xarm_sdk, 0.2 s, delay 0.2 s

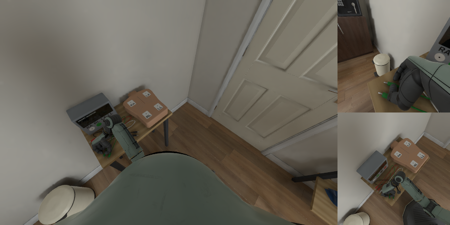R 338 408 2, -50 -7 -86, 13 98 -16, 4, tips 22 40 129, 24 73 130, 8 52 90, -14 48 80. Base. Camera 104 -2 749, 60 -2 -80, -3 -100 0
arm.set_servo_cartesian([338.0, 407.6, 2.5, -169.7, -28.6, 167.6])
arm.set_gripper_position(29)
arm.move_thumb(22.4, 39.7, 128.8)
arm.move_index(24.1, 72.9, 130.2)
arm.move_middle(8.0, 52.4, 89.8)
arm.move_ring(-13.6, 48.5, 80.0)
base.move(0.0, 0.0, 0.0)

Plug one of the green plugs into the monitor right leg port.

arm.set_servo_cartesian([339.4, 418.4, -1.1, -176.9, -29.1, 171.2])
arm.set_gripper_position(31)
arm.move_thumb(22.4, 40.1, 128.9)
arm.move_index(24.0, 73.1, 130.3)
arm.move_middle(8.0, 52.3, 89.8)
arm.move_ring(-12.9, 48.5, 79.6)
